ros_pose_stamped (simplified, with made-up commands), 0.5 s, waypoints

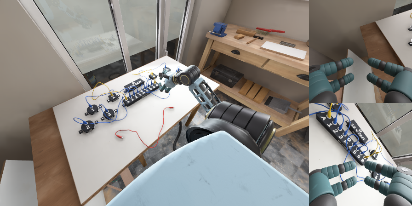R 457 -396 166, 75 0 -66, 51 -63 58, 15, tips 19 -16 108, 19 15 108, -19 15 108, -19 -15 108. L 459 393 182, 78 0 -62, -18 -96 -23, 26, tips 19 21 109, 19 -21 109, -19 -21 109, -19 21 109. Base. Head -40 52. Camera 109 -48 587, 47 -39 -79, -64 -77 0
right_pose: {position: {x: 0.4566, y: -0.3955, z: 0.1659}, orientation: {x: 0.823, y: 0.391, z: 0.373, w: 0.178}}
right_gripper: {position: 0.0148}
right_thumb: {thumb_x: 0.0186, thumb_y: -0.0159, thumb_z: 0.1082}
right_index: {index_x: 0.0186, index_y: 0.0151, index_z: 0.1084}
right_middle: {middle_x: -0.0186, middle_y: 0.0153, middle_z: 0.1082}
right_ring: {ring_x: -0.0186, ring_y: -0.0151, ring_z: 0.1080}
left_pose: {position: {x: 0.4586, y: 0.3931, z: 0.1817}, orientation: {x: -0.891, y: 0.133, z: -0.430, w: 0.064}}
left_gripper: {position: 0.0259}
left_thumb: {thumb_x: 0.0186, thumb_y: 0.0209, thumb_z: 0.1090}
left_index: {index_x: 0.0186, index_y: -0.0212, index_z: 0.1092}
left_middle: {middle_x: -0.0186, middle_y: -0.0210, middle_z: 0.1092}
left_ring: {ring_x: -0.0186, ring_y: 0.0208, ring_z: 0.1091}
base: {forward: 0.0000, left: 0.0000, turn_left: 0.000}
head: {pan: -0.697, tilt: 0.909}

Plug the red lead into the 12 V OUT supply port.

right_pose: {position: {x: 0.4134, y: -0.3740, z: 0.1424}, orientation: {x: 0.891, y: 0.423, z: 0.150, w: 0.070}}
right_gripper: {position: 0.0144}
right_thumb: {thumb_x: 0.0186, thumb_y: -0.0156, thumb_z: 0.1091}
right_index: {index_x: 0.0186, index_y: 0.0155, index_z: 0.1092}
right_middle: {middle_x: -0.0186, middle_y: 0.0158, middle_z: 0.1089}
right_ring: {ring_x: -0.0186, ring_y: -0.0156, ring_z: 0.1088}
left_pose: {position: {x: 0.4588, y: 0.3930, z: 0.1817}, orientation: {x: -0.891, y: 0.133, z: -0.430, w: 0.063}}
left_gripper: {position: 0.0262}
left_thumb: {thumb_x: 0.0186, thumb_y: 0.0211, thumb_z: 0.1090}
left_index: {index_x: 0.0186, index_y: -0.0204, index_z: 0.1094}
left_middle: {middle_x: -0.0186, middle_y: -0.0207, middle_z: 0.1090}
left_ring: {ring_x: -0.0186, ring_y: 0.0201, ring_z: 0.1091}
